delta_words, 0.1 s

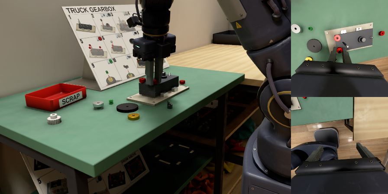R 383 46 946, 0 100 0, 62 0 78, 110. L 17 198 775, -4 98 20, 78 -9 62, 18. Camera 263, -1 31 95, 100 3 0

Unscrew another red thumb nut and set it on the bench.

R right 0 tipaway 0 L down 1 tipaway 1 ccw 7 tipright 2 close 7
